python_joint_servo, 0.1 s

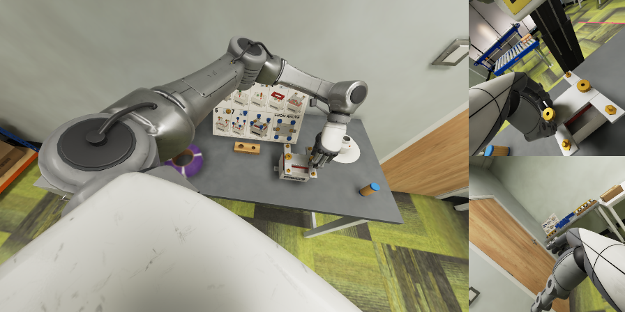R joints 165 90 113 140 -61 -89 -116, 378 -478 326, 94 30 -17, 31 -95 6, 104, tips 9 -10 133, 25 112 135, 7 113 135, -11 113 131. L joints 82 30 -92 67 -50 83 66, 546 4 118, 0 1 -100, 93 38 0, 32, tips 15 -27 134, 25 -75 135, 7 -74 135, -11 -43 71. Torso joints 783. Base. Head 38 57. Camera 110 42 618, 43 34 -84, 62 -79 0
right.servo_j([2.872, 1.577, 1.966, 2.444, -1.064, -1.550, -2.018])
right.gripper.move(0.104)
right.move_thumb(0.009, -0.010, 0.133)
right.move_index(0.025, 0.112, 0.135)
right.move_middle(0.007, 0.113, 0.135)
right.move_ring(-0.011, 0.113, 0.131)
left.servo_j([1.427, 0.516, -1.600, 1.164, -0.876, 1.447, 1.153])
left.gripper.move(0.032)
left.move_thumb(0.015, -0.027, 0.134)
left.move_index(0.025, -0.075, 0.135)
left.move_middle(0.007, -0.074, 0.135)
left.move_ring(-0.011, -0.043, 0.071)
torso.move(0.783)
base.move(0.000, 0.000, 0.000)
head.move(0.664, 0.987)

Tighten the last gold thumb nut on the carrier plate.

right.servo_j([2.872, 1.578, 1.966, 2.441, -1.064, -1.549, -2.015])
left.servo_j([1.420, 0.527, -1.592, 1.177, -0.871, 1.423, 1.178])
left.move_index(0.025, -0.074, 0.135)
head.move(0.662, 0.987)
